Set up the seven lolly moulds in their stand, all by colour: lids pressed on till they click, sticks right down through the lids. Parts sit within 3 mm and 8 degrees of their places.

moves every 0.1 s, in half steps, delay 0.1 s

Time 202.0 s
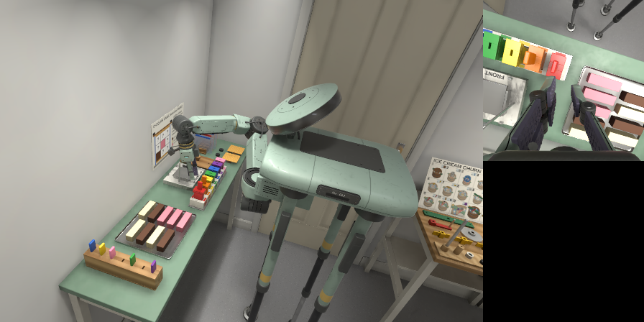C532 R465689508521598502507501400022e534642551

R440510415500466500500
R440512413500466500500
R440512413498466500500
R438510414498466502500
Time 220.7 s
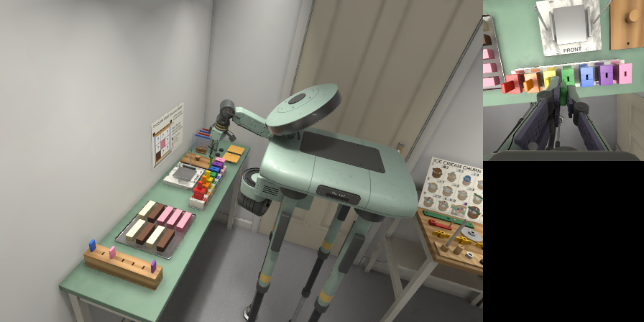C532 R485681550480598506533501594008e579660545

R500520502
hold
hold
R500500498
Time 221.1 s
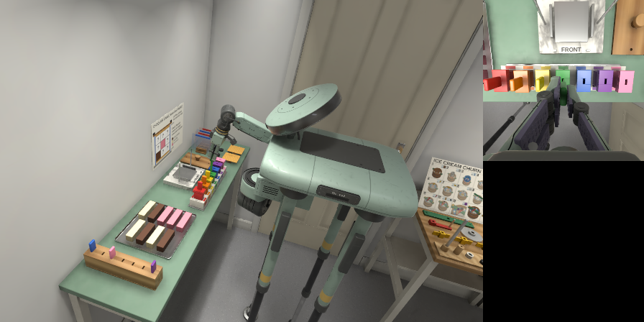C532 R486686551480598505526500596008e580665546

hold
R500502498
R499504496
R500512498
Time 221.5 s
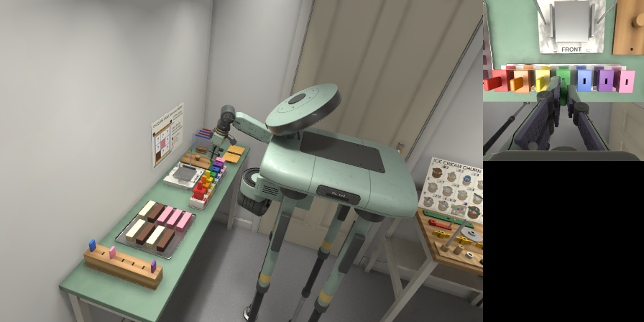C532 R486687551480598505526500596008e580665546

R500522500
R500534500
R500546500
R502558500
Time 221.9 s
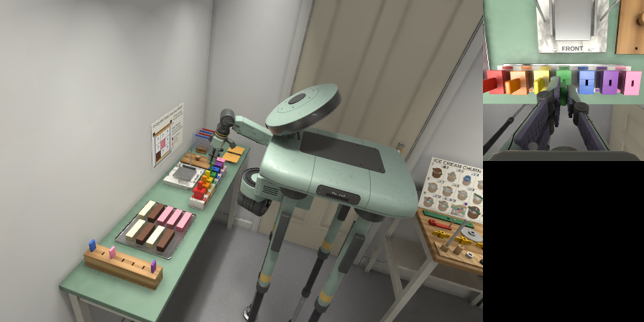C532 R486692551480598505526500596008e581667546

R502562502
R500550502
R500532500
R500516498
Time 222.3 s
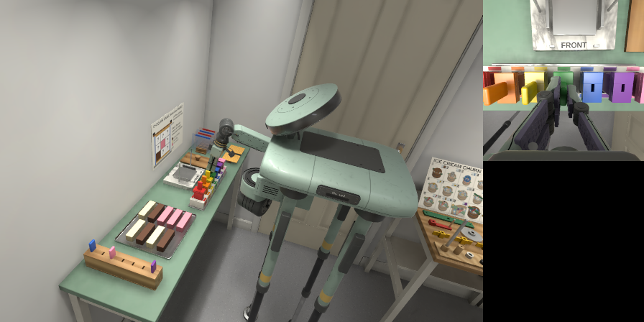C532 R486704551480598505526500596008e583675545

hold
hold
R500508500500500498514
hold
hold
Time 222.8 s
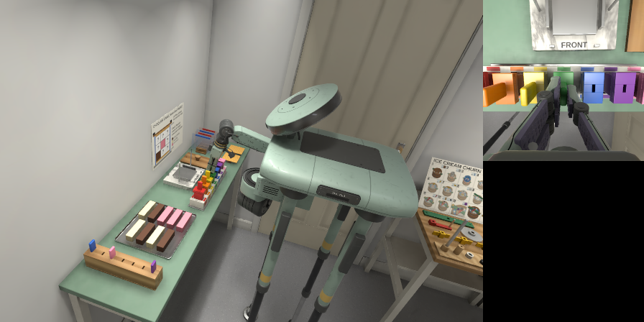C532 R486705551480598506527500596009e583676545

hold
hold
hold
R500490500
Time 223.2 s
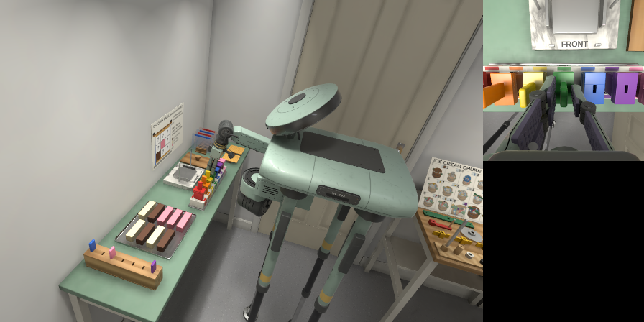C532 R486705551480598506526500596022e583676545

R500472500
R497456496500504500500e492464501
R492444489500510500500
R479446471500520500500
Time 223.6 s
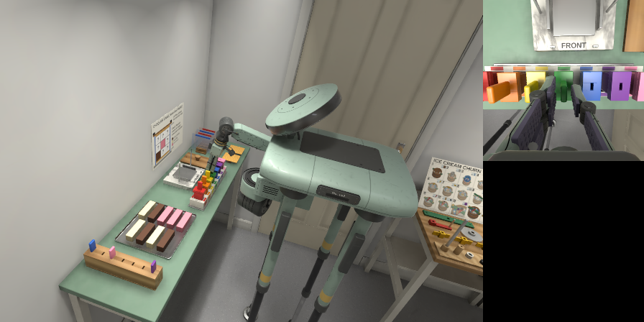C532 R486700551480598506527500596022e582672545

R462460444500530500500
R448478424500536502500
R440490415500536502500
R437498410498534500500e423426510
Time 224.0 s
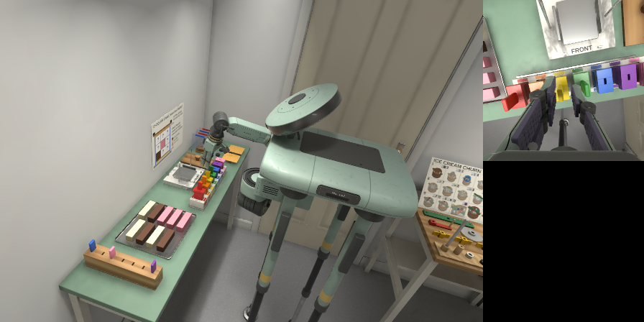C532 R478691540482598510547500589022e574659548

R435502408498534500500
R438504412498534502500e398450510
R437506408498534502500e381472515
R437506410498532502500e370488511
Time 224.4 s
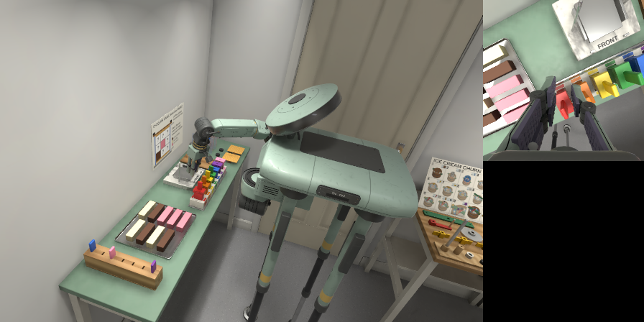C532 R464691520485598514568500573022e554644550

R435504408498534502500e358494503
R437504410498534502500e362490488
R437504410500534502500e364490475
R440504411500532502500e370492464
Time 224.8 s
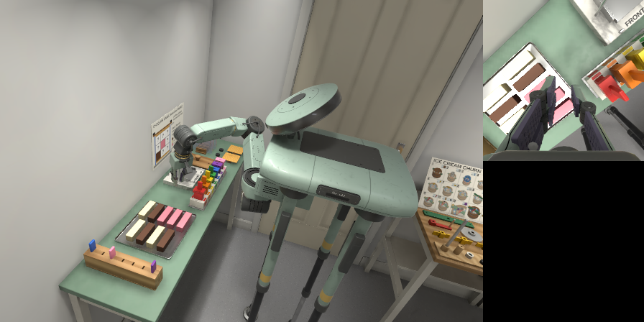C532 R451692500488598517584501554022e525641550

R437504410498532502500e376488451
R437504408498534500500e377500447
R437504408498534502500e385502437
R438504412498532502500
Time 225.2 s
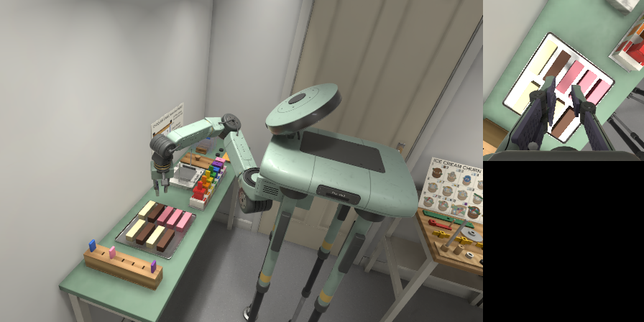C532 R437693480493598520595500532022e496640540

R437502410498532502500
R439504409498532502500e407516421
R437504408500534502500e410526416
R438506412500534502500
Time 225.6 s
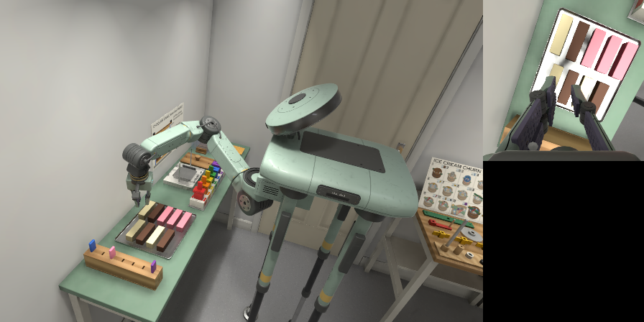C532 R424693460497598521600501507022e475640523

R436506412498532502500
R436508412498530502500
R434512414498526502500
R432518417498516502500
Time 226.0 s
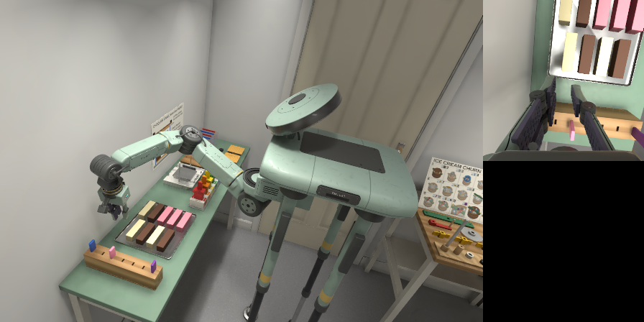C532 R410695441503598521598501482022e460642501

R433524422500506502500e464522401
R441524433e476518413
R457518453e485516436
R473510476e494510467
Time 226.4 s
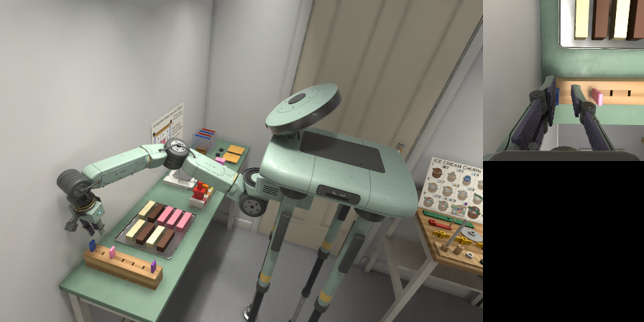C532 R396699423505598521597501475022e452647479

R489504494
R498500500498500502500
hold
hold
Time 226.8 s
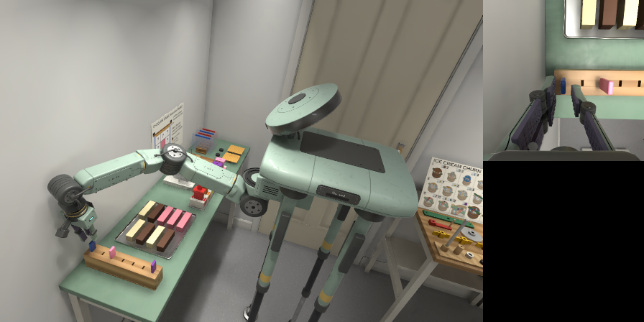C532 R393701420504598521597501475022e451648475

hold
R498512500
R498524500
R498540500
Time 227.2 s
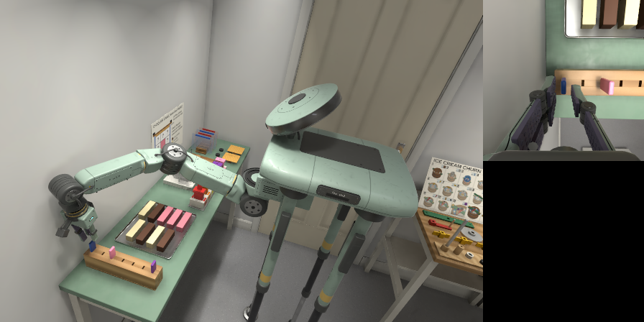C532 R393702420504598521597502475022e451649475

R500548500
R500544500
R500528498
R500514500
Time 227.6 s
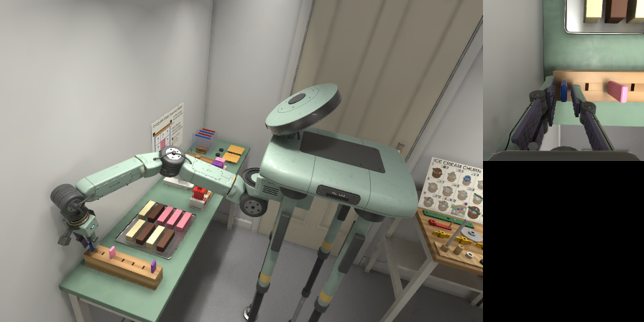C532 R393711420504598521597502475022e450652476

hold
hold
R500500500500500500478
hold
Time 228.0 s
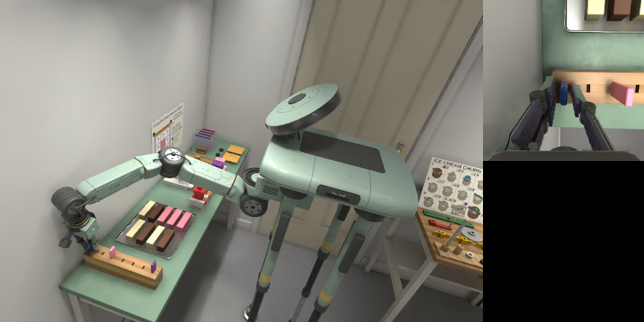C532 R393712420504598521597502475022e449653476

hold
hold
hold
hold
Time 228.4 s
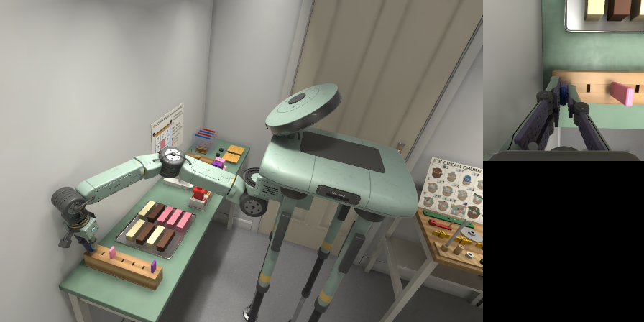C532 R393713420504598521597502475008e449653476

hold
hold
R500496500
R500484500
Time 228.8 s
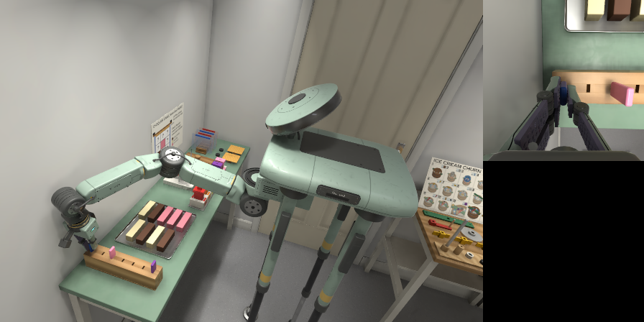C532 R393712420504598521597502475008e449653476

R500464500
R500436500
R500414500
R502406500
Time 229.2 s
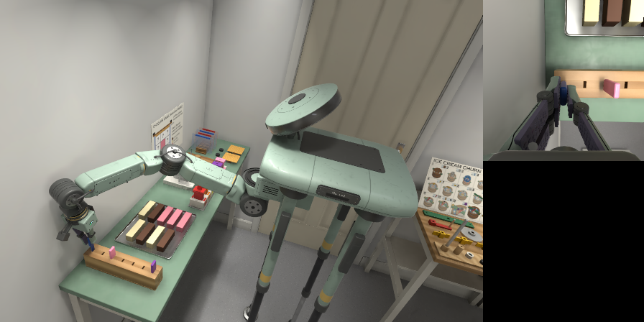C532 R393699420504598520597501475008e451648475

R505418503
R521440525
R539462548
R557478567
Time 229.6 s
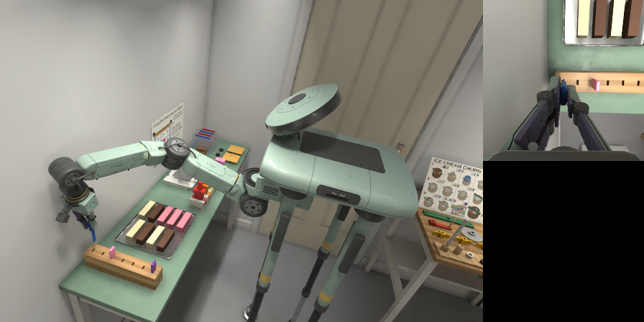C532 R396687424503598521597502475008e453642475

R565490580
R566498586500506498500
R562500588500514498500
R559500593500524498500
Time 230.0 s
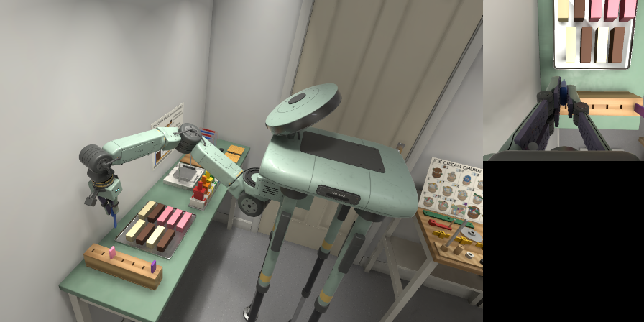C532 R409684441503598520596503472008e461636496

R555502594499530496500e548502589
R553502594499532496500e546516587
R551502594500534498500e555512582
R551502594500534498500
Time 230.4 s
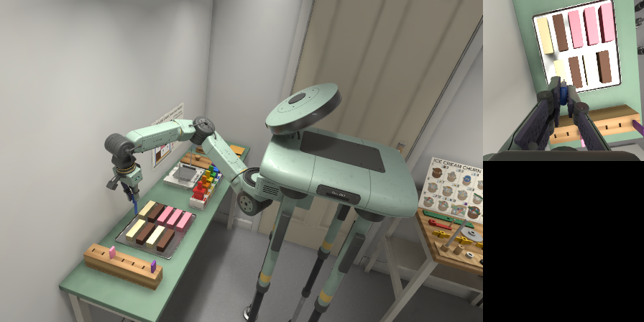C532 R421684461508598518588502452008e472636516

R551500594500532498500
R552502596502534498500
R552502596502534498500
R551500594500534498500
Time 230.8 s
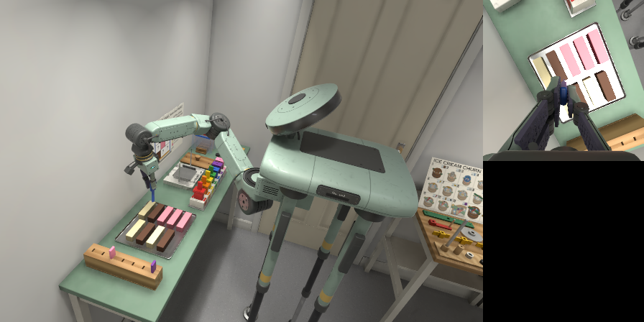C532 R432684482513598516573502432008e488636532

R549500593500532498500
R549500595500532498500
R549500593500532500500
R551500594500534500500
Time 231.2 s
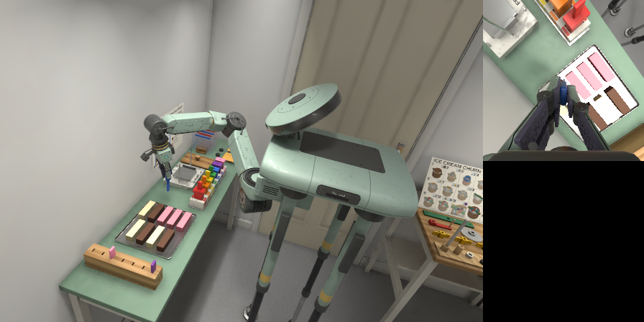C532 R443684502516598512555501416008e506637542

R551500593500532498500
R549500593500532498500
R551500594502532500500
R553500592502532500500
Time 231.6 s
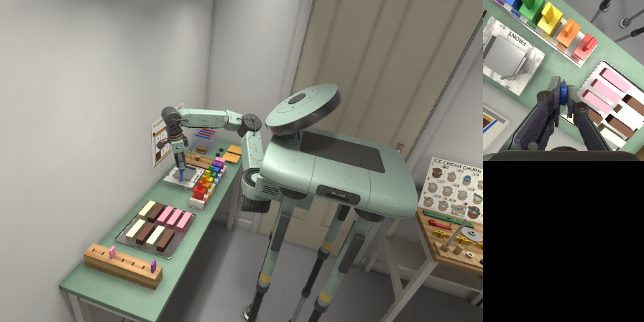C532 R454684523519598506532500405008e524639548

R553500592502532498500
R555502592500534498500
R558502589500534500500
R564504584500532500500
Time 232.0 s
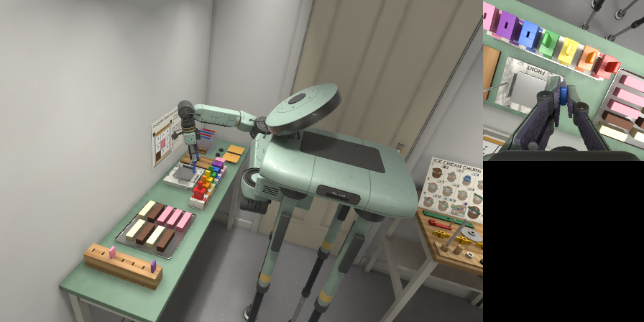C532 R466685543520598501507500400008e540641550

R567504580502532498500
R573506570502532498500
R575508558500530500500
R562506540500524500500
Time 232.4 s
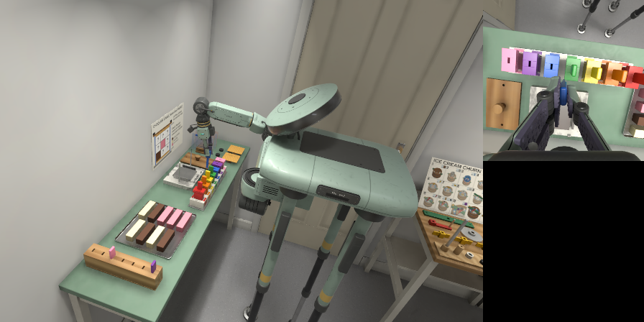C532 R481686559520598496483500401008e555643549

R539504524502514500500
R516502509502506498500
hold
R500500500
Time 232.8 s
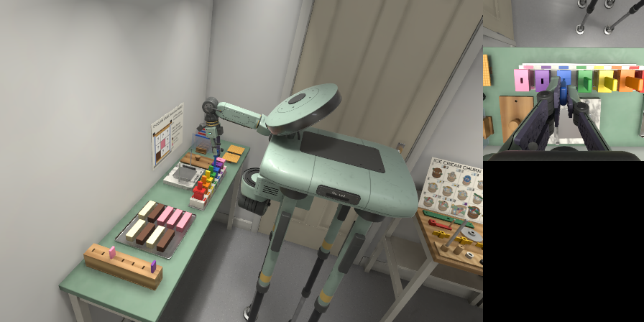C532 R489686563520598495474500404008e563644547

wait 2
R498502500
R496504501
R496512501
R498522500
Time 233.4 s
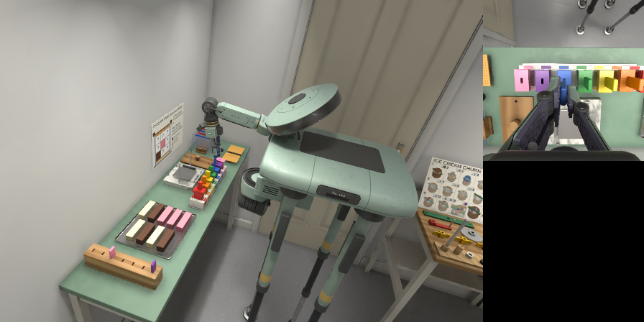C532 R488687564520598495474500403008e562644547

R500534498
R502546500
R502558500
R500562500
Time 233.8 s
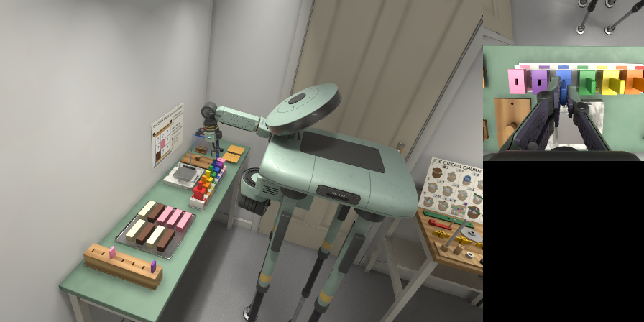C532 R488694564521598495474500404008e563648548

R500548500
R500532500
R500514500
hold
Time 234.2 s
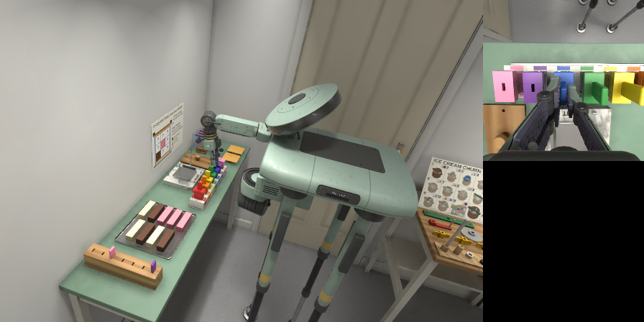C532 R488704564521598495474500403008e564652550

hold
R500506500498502500514
hold
hold
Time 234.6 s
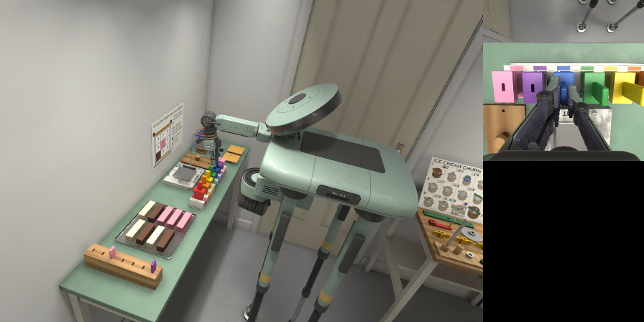C532 R488705563520598494473500404010e564653550

hold
R500496500
R500484500
R500464500
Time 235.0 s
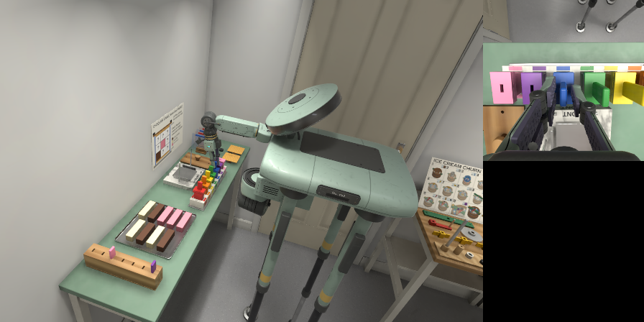C532 R488705563520598494473500404022e564653550

R500440500
R500426498500498500500
R497440482500492500500
R491462463500484500500
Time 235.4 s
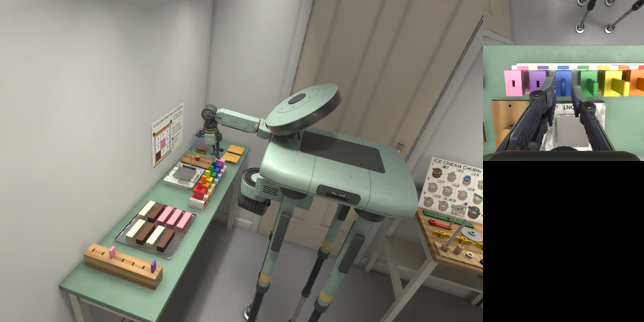C532 R488694563520598494473500404022e563647548

R484482432500474500500
R477492407500470500500
R476500397500470498500
R475506395500470498500
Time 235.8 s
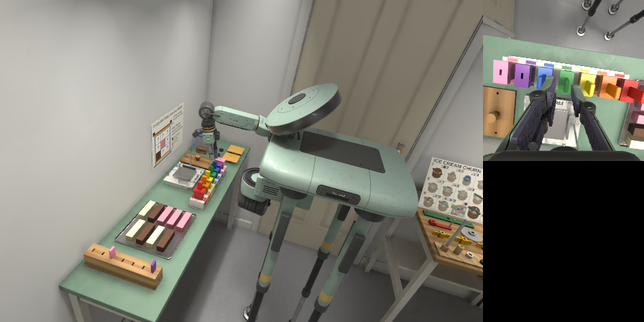C532 R485688550520598498490500400022e562644548

R475510395498470500500
R475510391498470500500e451502513
R473510393498472500500e439502513
R473510393498470500500e430494508
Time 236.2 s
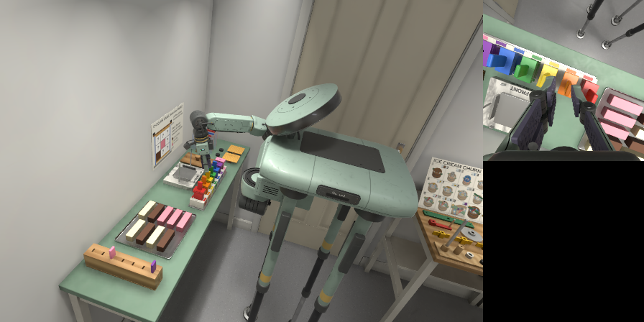C532 R480689527521598504513501401022e553642549

R475510393498470500500e422492506
R475508393498472500500e409496504
R473510391498470500500
R473510391498470500500
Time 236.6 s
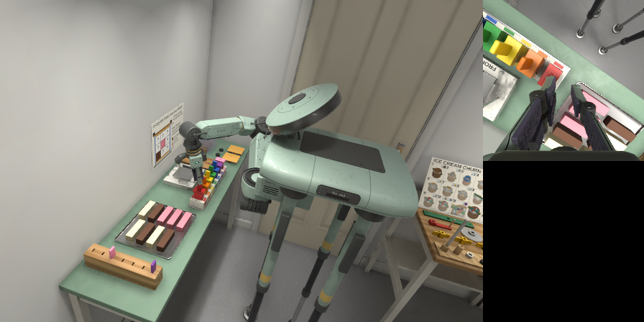C532 R474691504520598508534501406022e536641550

R475510393498472500500
R475510393498470500500e378508475
R473510395498470500500e374516467
R471510395498472500500e382504452
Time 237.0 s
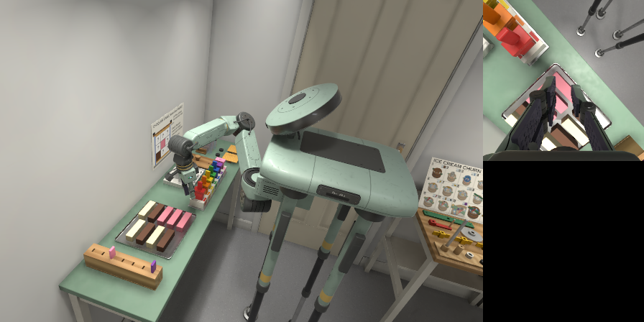C532 R469693480518598512555501416022e512638545

R473508393498472500500e378514442
R475508393498470500500e380518432
R473510395498470500500
R473510391498470500500
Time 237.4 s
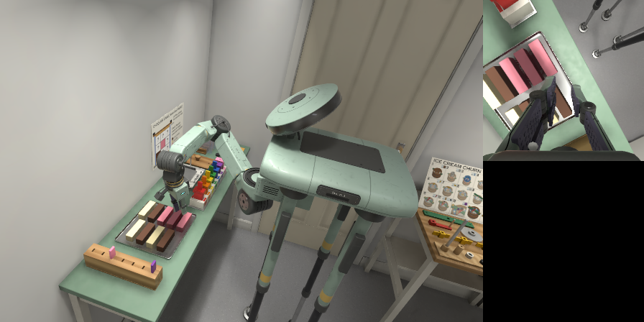C532 R463695457515598516572500431022e485640533

R475508393498472500500
R473508393498472502500
R473510395498472502500
R473510393498470500500
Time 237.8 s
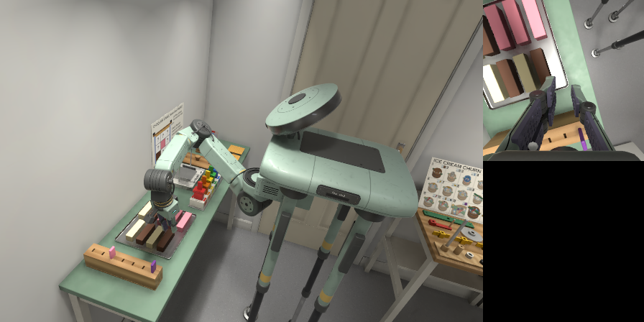C532 R458697434511598518585500448022e467639512

R473510395498470500500
R475512403498472500500
R480512424498478502500
R486508454498486502500
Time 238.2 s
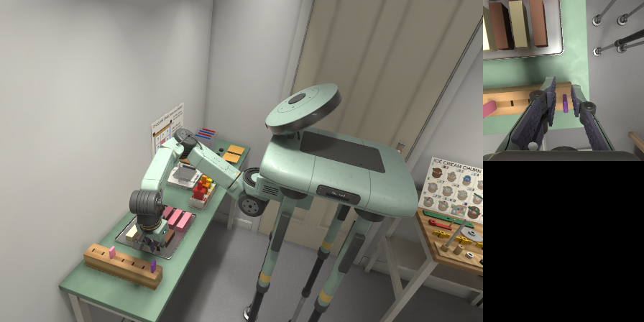C532 R452700412508598520595499468022e456641489

R492504479
R497502494498498500500
hold
hold
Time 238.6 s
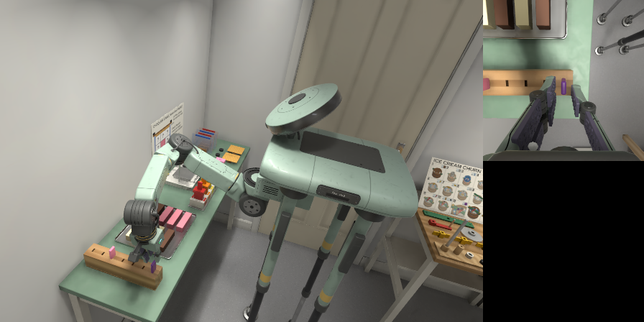C532 R451701405506598520597500474022e454642483

R500510500
R500524500
R500538500
R500548500
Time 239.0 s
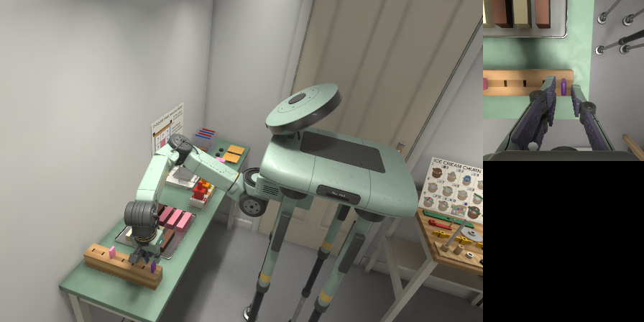C532 R451704405506598520597500474022e454644483

R500542500
R500530500
R500514500
hold
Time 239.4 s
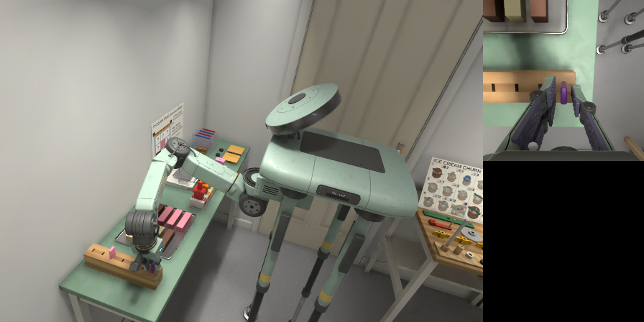C532 R451712405506598520597500474022e452647483

hold
R500500500500500500478
hold
hold
